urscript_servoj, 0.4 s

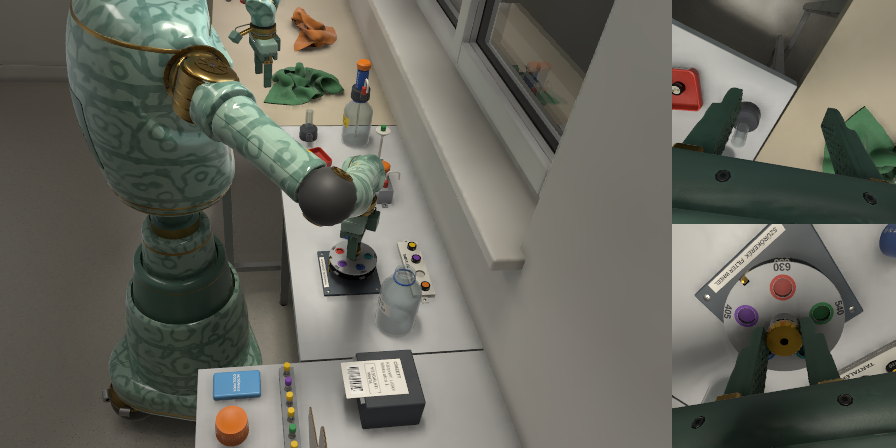R joints 79 71 -108 120 -135 76 -106, 342 -332 80, 1 0 -100, 64 77 0, 28. L joints 106 69 -117 137 -126 91 -139, 320 279 196, 0 1 -100, 0 100 1, 70. Torso joints 385. Camera -139 -1188 1004, 34 67 -66, 92 -38 8
servoj([1.3731, 1.2344, -1.8801, 2.0956, -2.3543, 1.3331, -1.8533]) # right
rq_move(189) # right
servoj([1.8553, 1.2043, -2.0393, 2.3834, -2.2064, 1.5884, -2.4292]) # left
rq_move(92) # left
set_torso([0.385])

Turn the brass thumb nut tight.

servoj([1.2473, 1.2515, -1.7373, 2.0987, -2.3825, 1.3671, -0.9976]) # right
rq_move(254) # right
servoj([1.8556, 1.2044, -2.0389, 2.3845, -2.2064, 1.5892, -2.4287]) # left
